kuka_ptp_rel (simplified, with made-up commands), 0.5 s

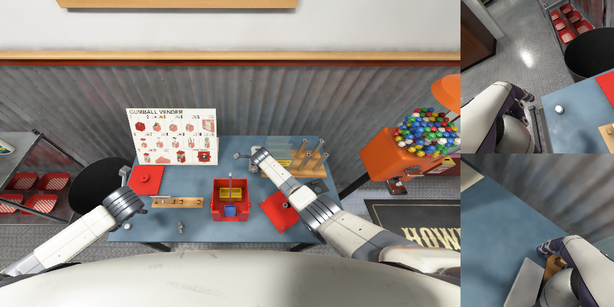R joints 29 5 -37 46 -6 -39 47, 622 -122 49, 0 0 -100, 100 -10 0, 96, tips 15 -12 123, 23 106 124, 6 106 125, -10 40 66, -21 39 60. L joints -12 50 -27 127 9 -109 143, 304 357 214, 16 -6 -98, 17 -98 9, 72, tips 15 12 123, 15 -106 124, 6 -44 75, -10 -40 66, -21 -39 59. Torso joints 946. Base. Head 0 56. Camera 121 0 865, 56 0 -83, 0 -100 0

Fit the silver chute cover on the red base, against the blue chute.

R: PTP_REL {A1 1.95, A2 -2.51, A3 0.17, A4 -8.88, A5 -2.51, A6 5.71, A7 2.18}
L: PTP_REL {A1 -0.03, A2 0.00, A3 -0.02, A4 0.06, A5 -0.04, A6 -0.04, A7 0.04}
L: GRIP(71.8)
